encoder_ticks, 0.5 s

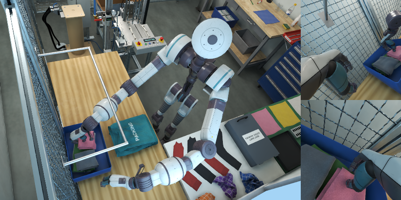R joints 52 13 -21 59 3 -80 48, 875 -267 79, -11 8 -99, 80 -59 -14, 29, tips 21 35 153, 30 84 154, 6 84 154. L joints 74 30 -61 57 96 -43 -38, 944 145 271, 24 -25 -94, -65 68 -34, 51, tips 21 -23 153, 30 -94 154, 6 -93 154. Torso joints 568. Base. Camera 1167 328 1669, -51 -26 -82, -68 71 19
2639,2194,1807,2722,2081,1138,2590,29,21,35,153,30,84,154,6,84,154,2895,2388,1350,2694,3137,1560,1619,51,21,-23,153,30,-94,154,6,-93,154,568,0,0,2048

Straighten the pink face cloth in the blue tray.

2646,2193,1807,2710,2082,1144,2587,36,21,30,153,30,86,155,6,85,155,2895,2388,1350,2694,3137,1560,1619,51,21,-22,153,30,-94,154,6,-93,154,568,0,0,2048
